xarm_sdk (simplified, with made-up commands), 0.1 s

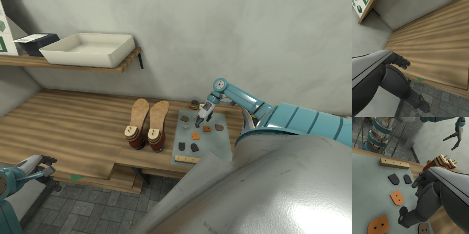R 302 -435 102, -4 1 -100, 9 100 1, 37, tips 15 11 113, 15 83 113, 6 44 75. L 482 184 186, 0 0 -100, -100 0 0, 96, tips 15 12 123, 21 -106 124, 4 -106 125. Base. Head -42 49. Camera 109 -52 628, 48 -44 -76, -67 -74 0
right.set_servo_cartesian([302.2, -435.1, 102.1, 179.5, -2.6, 174.8])
right.set_gripper_position(330)
right.move_thumb(15.0, 11.0, 112.6)
right.move_index(15.0, 82.6, 113.5)
right.move_middle(6.1, 43.9, 74.5)
left.set_servo_cartesian([482.1, 183.6, 186.3, 180.0, 0.0, -90.0])
left.set_gripper_position(850)
left.move_thumb(15.1, 12.0, 123.1)
left.move_index(21.2, -105.7, 124.2)
left.move_middle(4.1, -106.2, 125.3)
base.move(0.0, 0.0, 0.0)
head.move(-42.4, 49.2)

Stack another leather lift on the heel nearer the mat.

right.set_servo_cartesian([282.8, -483.2, 78.2, 180.1, -4.0, 194.8])
right.set_gripper_position(327)
right.move_thumb(15.5, 11.5, 113.2)
right.move_index(15.7, 83.0, 114.3)
right.move_middle(6.1, 43.7, 73.8)
left.set_servo_cartesian([482.3, 183.5, 186.6, 180.0, 0.0, -90.0])
head.move(-42.2, 49.2)
